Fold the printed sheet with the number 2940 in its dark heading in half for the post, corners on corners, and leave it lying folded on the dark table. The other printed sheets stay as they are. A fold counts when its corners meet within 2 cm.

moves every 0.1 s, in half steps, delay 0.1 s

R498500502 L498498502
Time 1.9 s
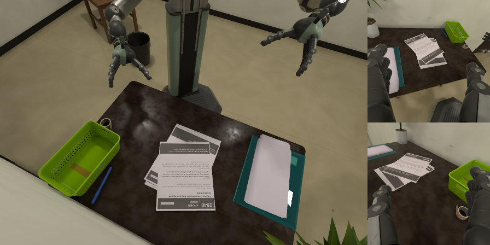C558 R452644391531526409408483464126t500425645i523574647m500574647r477574647e463613523 L587602382433541438428486568126t500576645i523426647m500426647r477426647e650609488

R500500500
R502500498498500502500
R504504491497498505500
R507508484495496507500
R512510477494494509500
R519512472494494513500
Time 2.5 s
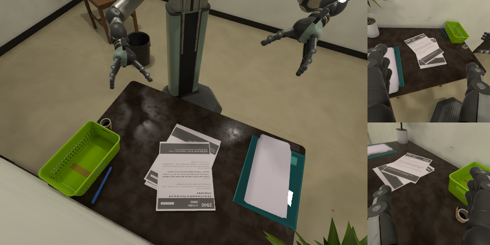C558 R454645389532525409410479463126t500425645i523574647m500574647r477574647e463615522 L587602382433541438428486568126t500576645i523426647m500426647r477426647e650609488

R524514467493492516500
R529516460490490520500
R536518453488488523500
R543520447486486525500
R549520444485486529500
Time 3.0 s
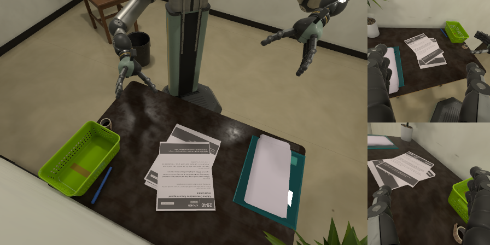C558 R461650378536523409418461458126t500425645i523574647m500574647r477574647e461622513 L587602382433541438428486568126t500576645i523426647m500426647r477426647e650609488

R558520438484484534500
R565518435483482538500
R571518432481480540500
R575516431480478544500
R581514430478476547500
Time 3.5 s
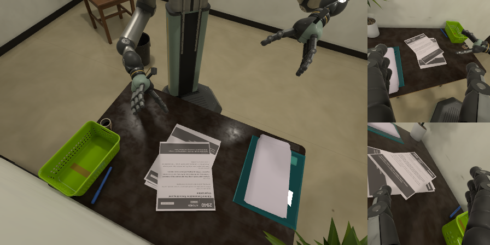C558 R478656361543522412443431455126t500425645i523574647m500574647r477574647e459632498 L587602382433541438428486568126t500576645i523426647m500426647r477426647e650609488

R583512432477474551500
R585510433476472555500
R588510435472470558500
R586508437471470560500
R580506440469468565500e497510405
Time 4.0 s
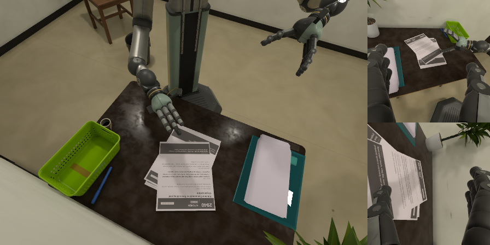C558 R502660341553526420496406467126t500425645i523574647m500574647r477574647e456639475 L587602382433541438428486568126t500576645i523426647m500426647r477426647e650609488

R575506441468466567500e498506403
R569506442466466569500e496500403
R561508444464466570500e494492403
R549508446465466572500e495486405
R537506446465466574500e493480408
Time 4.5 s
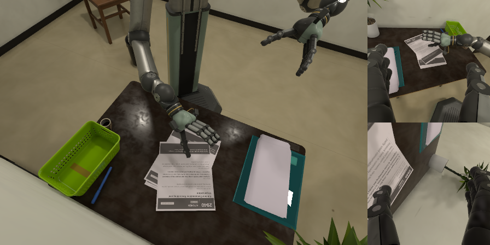C558 R522662325557538427560420505126t500425645i523574647m500574647r477574647e454640449 L587602382433541438428486568126t500576645i523426647m500426647r477426647e650609488

R522504445465466574500e493476410
R510504445467466573500e494472416
R498504443467468575500e493468418
R485500442469470575500e494464422
R475498444472472570500e493464430
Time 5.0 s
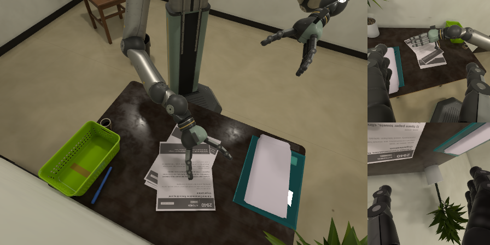C558 R528665309547553430587484547126t500425645i523574647m500574647r477574647e452633425 L587602382433541438428486568126t500576645i523426647m500426647r477426647e650609488

R465494443476474570500e494462434
R457492445480476567500e493462440
R451486444482478564500e494460444
R448484449485482560500e493462452
R444480451486484556500e494462458
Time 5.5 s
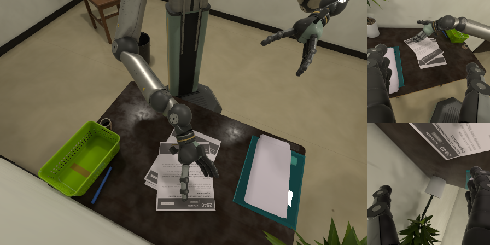C558 R517664293527562426562548563126t500425645i523574647m500574647r477574647e449623408 L587602382433541438428486568126t500576645i523426647m500426647r477426647e650609488

R443478456490486553500e495464462
R444476462493488548500e496468466
R447478465494490542500e495472472
R452478470494492536500e496474476
R459480477495494529500e498478480
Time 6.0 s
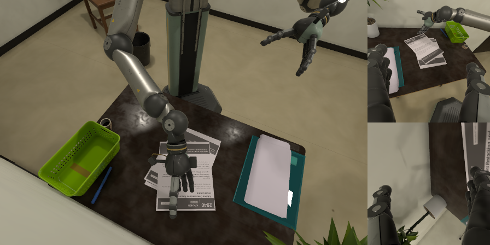C558 R502659280506563423523574563126t500425645i523574647m500574647r477574647e447614399 L587602382433541438428486568126t500576645i523426647m500426647r477426647e650609488

R464482482497496525500e499482484
R473486487499498518500e502486487
R482490491500498512500e504490491
R491494496499498506500
hold
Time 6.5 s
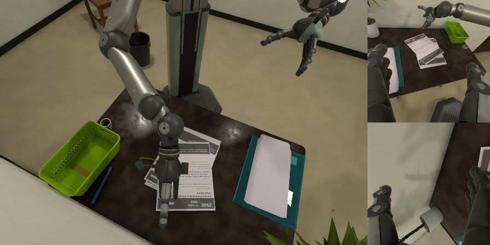C558 R493655275496562422504578562126t500425645i523574647m500574647r477574647e445609396 L587602382433541438428486568126t500576645i523426647m500426647r477426647e650609488

hold
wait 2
R501496504
R499496504
R499496504
hold
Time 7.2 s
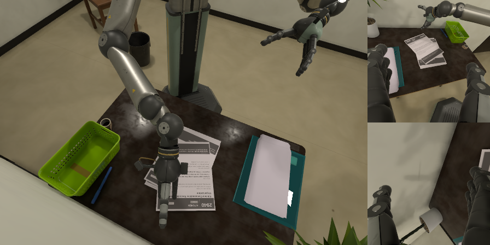C558 R493655275496562421503579562126t500425645i523574647m500574647r477574647e445609396 L587602382433541438428486568126t500576645i523426647m500426647r477426647e650609488

hold
R498510500
R498522500
R500536500
R502546498
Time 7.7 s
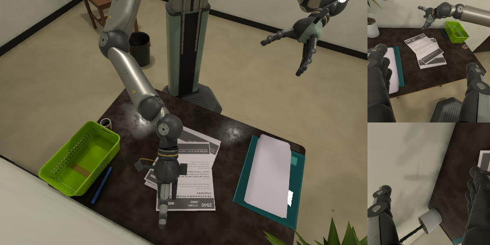C558 R492657275496562421503579562126t500425645i523574647m500574647r477574647e445609396 L587602382433541438428486568126t500576645i523426647m500426647r477426647e650609488

R500550498
R498550498
R500538500
R500524500
hold
